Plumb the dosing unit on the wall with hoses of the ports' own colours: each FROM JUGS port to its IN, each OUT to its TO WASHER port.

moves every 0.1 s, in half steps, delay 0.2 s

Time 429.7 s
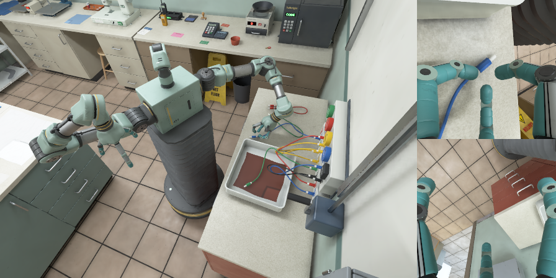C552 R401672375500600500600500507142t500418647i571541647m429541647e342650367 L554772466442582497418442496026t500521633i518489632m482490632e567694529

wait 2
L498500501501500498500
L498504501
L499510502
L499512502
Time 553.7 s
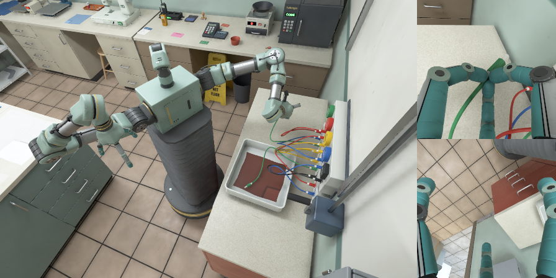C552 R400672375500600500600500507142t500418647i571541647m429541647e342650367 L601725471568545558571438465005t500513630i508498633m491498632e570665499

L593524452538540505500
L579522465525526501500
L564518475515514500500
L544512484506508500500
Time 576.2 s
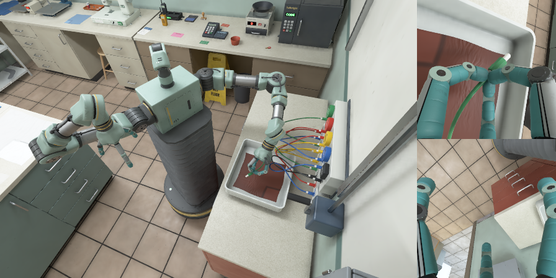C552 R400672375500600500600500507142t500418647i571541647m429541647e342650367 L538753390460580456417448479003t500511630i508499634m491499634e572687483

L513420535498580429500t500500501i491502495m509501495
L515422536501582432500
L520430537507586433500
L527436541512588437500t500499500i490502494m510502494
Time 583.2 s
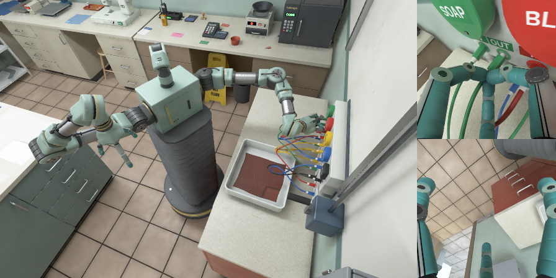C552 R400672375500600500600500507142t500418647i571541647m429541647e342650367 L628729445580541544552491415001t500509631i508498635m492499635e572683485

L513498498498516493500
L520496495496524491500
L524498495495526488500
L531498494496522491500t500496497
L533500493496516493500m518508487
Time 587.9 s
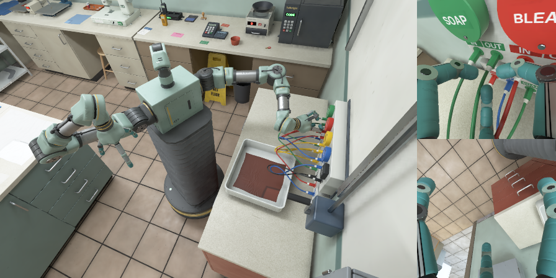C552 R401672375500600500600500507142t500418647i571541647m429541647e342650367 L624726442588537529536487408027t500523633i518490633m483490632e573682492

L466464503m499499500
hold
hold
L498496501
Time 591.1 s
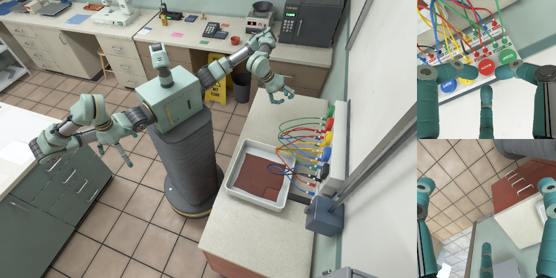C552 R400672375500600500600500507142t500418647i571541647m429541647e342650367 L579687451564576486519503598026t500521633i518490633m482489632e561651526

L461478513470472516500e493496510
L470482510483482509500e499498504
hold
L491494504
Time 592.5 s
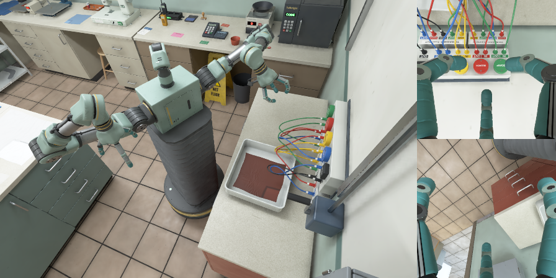C552 R400672375500600500600500507142t500418647i571541647m429541647e342650367 L570682453559578480494530595060t500537640i534481642m467481642e558649530

hold
Lt500501500
hold
hold
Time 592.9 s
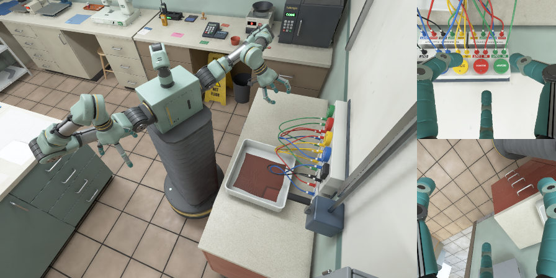C552 R400672375500600500600500507142t500418647i571541647m429541647e342650367 L570682453559578480494530595073t500544646i539477647m461478646e558649530

hold
hold
hold
hold
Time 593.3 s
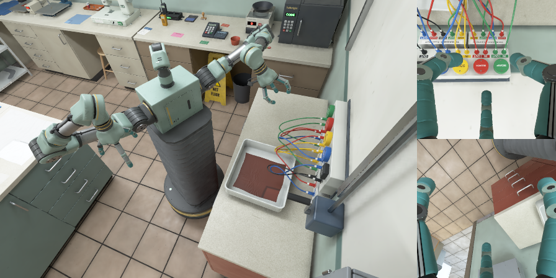C552 R400672375500600500600500507142t500418647i571541647m429541647e342650367 L570682453559578480494530595074t500545647i539477647m461478646e558649530

hold
hold
hold
hold
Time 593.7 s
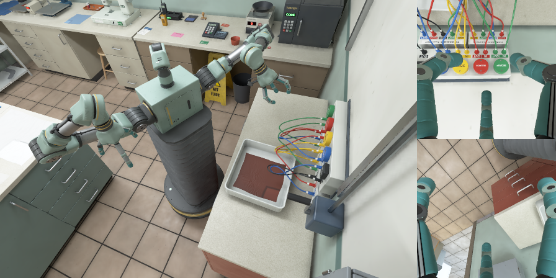C552 R400672375500600500600500507142t500418647i571541647m429541647e342650367 L570682453559578480494530595074t500545647i539477647m461478646e558649530

done
